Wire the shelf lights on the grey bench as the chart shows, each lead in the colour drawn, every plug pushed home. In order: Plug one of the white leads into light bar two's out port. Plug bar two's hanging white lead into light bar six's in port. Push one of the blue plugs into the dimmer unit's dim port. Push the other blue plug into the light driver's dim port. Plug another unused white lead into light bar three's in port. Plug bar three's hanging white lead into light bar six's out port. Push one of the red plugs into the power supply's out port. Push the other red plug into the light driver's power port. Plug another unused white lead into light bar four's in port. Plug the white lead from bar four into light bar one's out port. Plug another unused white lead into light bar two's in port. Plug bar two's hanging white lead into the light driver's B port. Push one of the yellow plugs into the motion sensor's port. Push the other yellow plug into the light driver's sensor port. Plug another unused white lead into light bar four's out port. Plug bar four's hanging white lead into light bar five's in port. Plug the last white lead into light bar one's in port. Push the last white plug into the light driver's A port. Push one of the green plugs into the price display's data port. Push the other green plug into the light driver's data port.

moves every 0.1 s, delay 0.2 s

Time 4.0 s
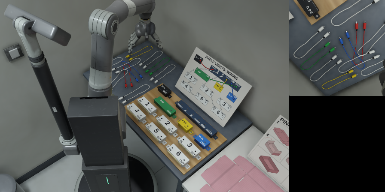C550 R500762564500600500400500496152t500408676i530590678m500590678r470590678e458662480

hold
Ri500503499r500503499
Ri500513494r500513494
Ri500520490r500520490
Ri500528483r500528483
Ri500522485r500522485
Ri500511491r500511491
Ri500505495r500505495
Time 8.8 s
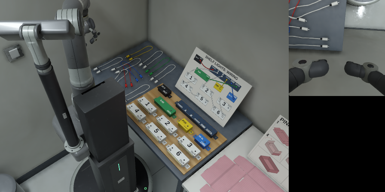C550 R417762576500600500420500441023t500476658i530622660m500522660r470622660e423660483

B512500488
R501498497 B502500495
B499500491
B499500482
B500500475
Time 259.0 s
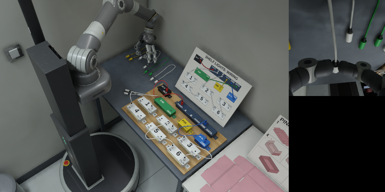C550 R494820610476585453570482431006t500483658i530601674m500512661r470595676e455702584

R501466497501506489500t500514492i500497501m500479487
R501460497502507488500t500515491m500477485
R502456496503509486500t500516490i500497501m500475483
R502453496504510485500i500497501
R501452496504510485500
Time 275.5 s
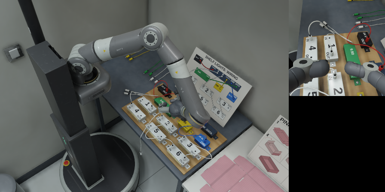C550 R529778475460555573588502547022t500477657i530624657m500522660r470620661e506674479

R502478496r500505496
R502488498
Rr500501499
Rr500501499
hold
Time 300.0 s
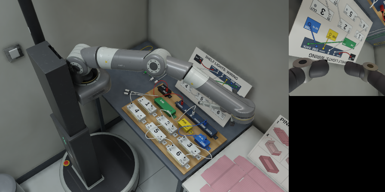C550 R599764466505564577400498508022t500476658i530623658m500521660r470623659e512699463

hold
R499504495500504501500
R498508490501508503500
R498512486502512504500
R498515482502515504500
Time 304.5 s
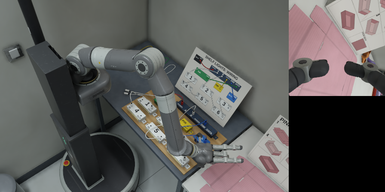C550 R591806406582558500556421475022t500476658i530623658m500521660r470623659e503685453

R501498522508514511500
R500498525507513511500
R499499533506513512500e500482529
R498499541506513512500e498482530
R497499549505512512500e495481526
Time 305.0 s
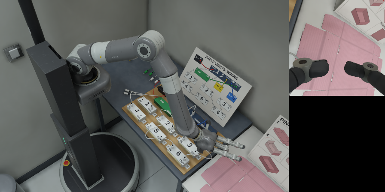C550 R591806419567574491560439449022t500476658i530623658m500521660r470623659e503675467

R495499553504510512500
R494499553503507511500
R494499550502506510500
R494499551502505510500e491494483
R494499554502505511500
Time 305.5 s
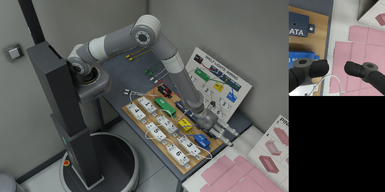C550 R588806447548587486560456433022t500476658i530623658m500521660r470623659e499666473

R493500556502506511500
R494500556502506511500
R494500556502506511500
R494500555502506510500e509508516
R492501554501506510500
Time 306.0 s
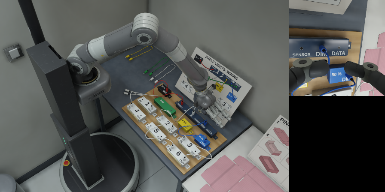C550 R584805477528595484559470425022t500476658i530623658m500521660r470623659e500666477

R490501553500505510500
R486501553500504509500
R481501551499504508500
R477502549498503507500e504505526
R473503547498502507500
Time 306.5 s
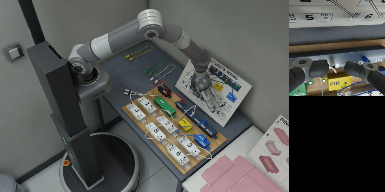C550 R577806507510598483555480419022t500476658i530623658m500521660r470623659e504669491

R469503544498501507500
R466503542497500506500
R465504541497500505500e498500526
R465504541497500505500e498502524
R465504540497500505500e497504526
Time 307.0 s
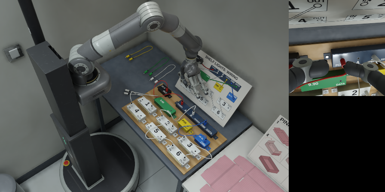C550 R559808532499598478555482419022t500476658i530623658m500521660r470623659e504670506

R464504541497500505500e497505527
R464503541497499505500e497506527
R465503541497499505500e497508527
R465504541497500506500
R464504541497500506500
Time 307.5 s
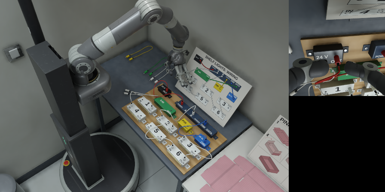C550 R540810554490595472557482420022t500476658i530623658m500521660r470623659e502673521

R465503541497500505500
R464504540498500505500e495513527
R464504540498500505500e495515526
R465504540497500505500e493517528
R465503541497500505500e492518528
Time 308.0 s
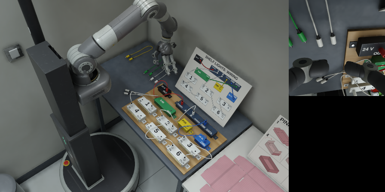C550 R519812577481592467559484421022t500476658i530623658m500521660r470623659e499680537

R465503540498499505500e491519528
R477503526499499503500e493513519
R491501509
hold
hold
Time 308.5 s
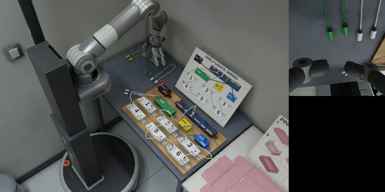C550 R505813594475590463561484422022t500476658i530623658m500521660r470623659e495687549

R501500500500500501500
hold
R495501506
R480502522498500502500
R467503537497500504500
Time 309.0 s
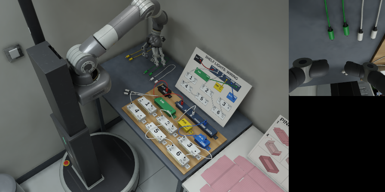C550 R505813594474589463561485422022t500476658i530623658m500521660r470623659e495688549

R463505542497500505500e485527530
R464505540497500505500e484530529
R465504539497500505500e480532529
R467509537498500505500
R474521530499500504500
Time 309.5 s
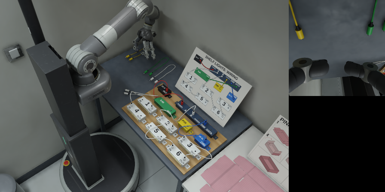C550 R486815616467584458562486423022t500476658i530623658m500521660r470623659e486703566

R483529519499500502500
R493528508500500501500
R499521502
R501510499
hold
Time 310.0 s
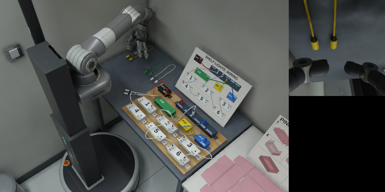C550 R477827626463582456563487423022t500476658i530623658m500521660r470623659e478721575

hold
hold
R505506504500501500500
R509513506500502500500
R507521505
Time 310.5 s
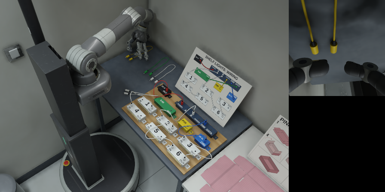C550 R478829626463582457562487423022t500476658i530623658m500521660r470623659e478722575

R503523502
R498517498
R495509496
R494503495
R493501494
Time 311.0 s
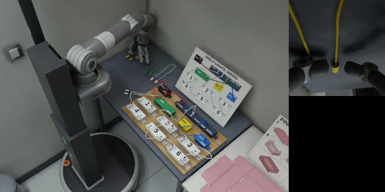C550 R479838627462582457561487422022t500476658i530623658m500521660r470623659e476732576

R492502494
R493503495
R497501497
R499501498
hold
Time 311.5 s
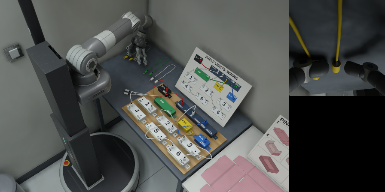C550 R476839624463582457561487422022t500476657i530623658m500521660r470623659e478728575

Rt500500501
Rt500505500m500495500r500502498
hold
Rm500495500
Rt500503500m500495500
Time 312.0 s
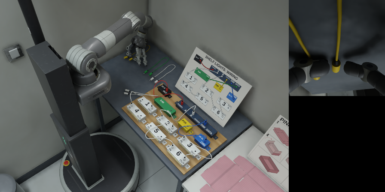C550 R476839624463582457561487422016t500479657i530623658m500518660r470622659e478728575

Rt500503500m500495500
Rm500495500
Rt500504500m500495500
Rt500502499i500501499m500496498
Rt500503499i500499500m500494497r500501499
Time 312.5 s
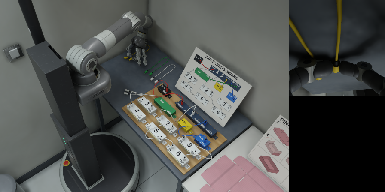C550 R476839624463582457561487422007t500482658i530623658m500513661r470622660e478728575

R500501500t500503498i500498501m500493496r500499500
Rt500504498i500498501r500499501
Ri500501500m500492496r500499501
hold
Rt500505497i500501499m500490495r500499500
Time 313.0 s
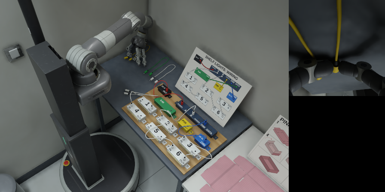C550 R476839624463582457561487422006t500483658i530617664m500512660r470619662e478728575

Rt500506497i500498502r500499501
Ri500495504m500489494r500499501
Rt500507497i500496503m500488494r500496503
R500498500t500507496i500498501m500487493r500498501
R500494500t500508496i500498502r500499501
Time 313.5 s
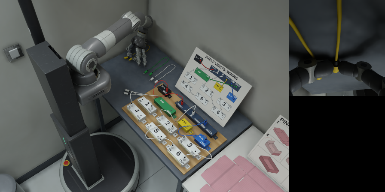C550 R476839624463582457561487422006t500483658i530616664m500512660r470617664e478728575

R500488500i500496503m500486492r500497502e506490495
R500481500t500509495i500493504m500485491r500493504
R500479500t500508496i500494504m500487493r500494504
R500481500i500493505r500492505
R500486500i500492505r500492505
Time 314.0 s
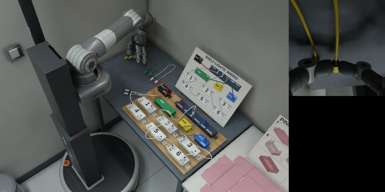C550 R476832624463582457561487422006t500483658i530609669m500512661r470610668e480721573

R500493500i500494504r500492505
Ri500498501r500494503
Ri500498501r500495502
hold
R500497499501500500500r500496502
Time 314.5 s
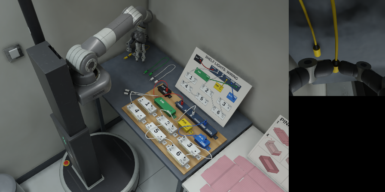C550 R476828624463582457561487422006t500483658i530603673m500512661r470599674e480718573

R501492498502500499500
R501485498503500497500i500498501r500497501
R501479498504499496500
R501475497505499495500
R501473497506500495500
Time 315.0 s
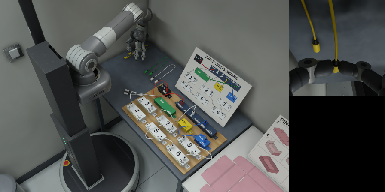C550 R476822623466585461561488422006t500483658i530600674m500512661r470595676e482708570

R502469496507500494500i500499500m500486491
R503464495507499493500m500487492e502455479
R502458495508499492500t500509495i500498500m500486491
R502453495510498491500t500508496i500497501m500487493
R502449494511498491500i500496501
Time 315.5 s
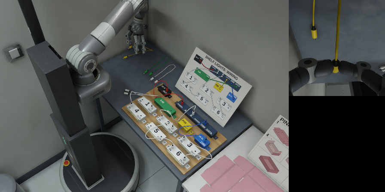C550 R477804621478594473561491421006t500483658i530598675m500512661r470595676e483683559

R502447493510499490500e484446466
R503446493510499490500
R503447494511498490500
R503447494511498489500m500487492
R503447493510499489500
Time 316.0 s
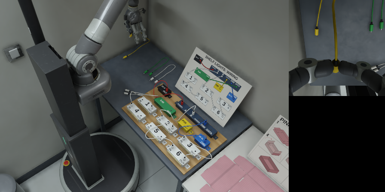C550 R479775619498600494562496422006t500483658i530594676m500512661r470595676e472652540

R503447492510498490500e466465461
R503448490510496491500e465469459
R504452487509494492500t500508495m500486491e463474460
R504457484507492493500
R505464482505491495500
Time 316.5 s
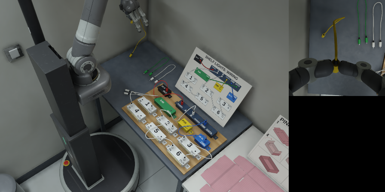C550 R482746614517597515567499426006t500483658i530594676m500512661r470595676e451633518

R505469482504491497500t500510494m500483490
R506472481503490497500t500512493m500481488
R506473479503488497500t500513492m500479486
R506477475502487498500t500515491m500477484
R506482471500484500500t500516490m500475482
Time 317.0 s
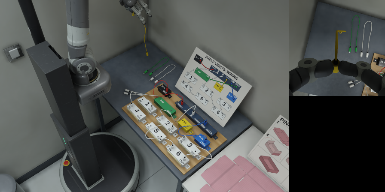C550 R484728603521594527580499440006t500483658i530594676m500512661r470595676e428626503

R507487470498482502500
R507493471498482503500
R507496471498482503500
R507497470498482503500
R507497470498482503500
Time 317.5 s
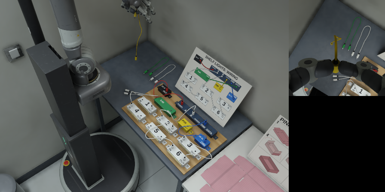C550 R487721587509594531595501469006t500483658i530594676m500512661r470595676e415626498

R507497470499481503500
R507497470500481503500
R506498470500482503500
R507498470500482503500
R507497470501482503500
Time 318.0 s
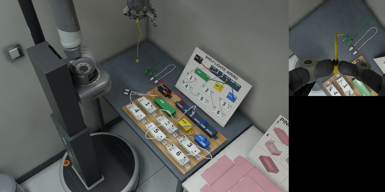C550 R490719570494594532600505504006t500483658i530594676m500512661r470595676e415626496

R507497470502482503500
R507498470502482503500
R507498470502482503500
R507498470503482503500
R507498469504482503500
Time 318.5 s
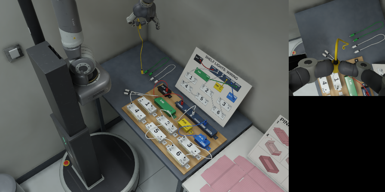C550 R493718554478592532592508538006t500483658i530594676m500512661r470595676e421626495

R507498468504482503500
R506498468503482502500
R505498468503482502500
R505498466503482502500
R505499464502482502500
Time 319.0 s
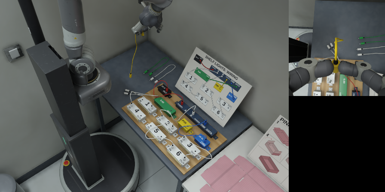C550 R496716536464588531573506568006t500483658i530594676m500512661r470595676e428626495

R505499464501482502500
R504499463501482502500
R503500462500482502500
R503500460499481501500
R502500459498481501500
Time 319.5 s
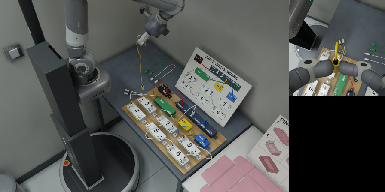C550 R498715516453586521546503589006t500483658i530594676m500512661r470595676e435627495

R502500459497481502500
R501501458497481502500
R501501457496481502500
R501501457495482503500
R501501457495482504500
